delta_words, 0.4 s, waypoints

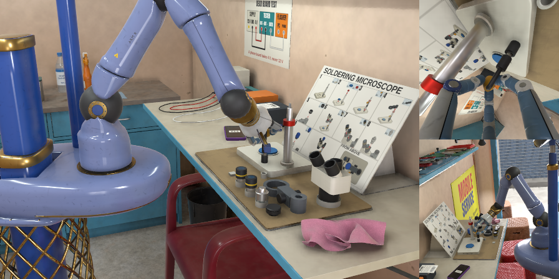R 160 391 1213, 40 53 75, -91 13 39, 17, tips 0 -17 146, 14 8 146, -15 8 146. Base. Camera 507, 0 32 95, 100 1 0

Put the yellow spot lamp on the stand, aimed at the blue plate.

R down 9 tipaway 0 close 15t500508497i491496496m510493495 B500500500
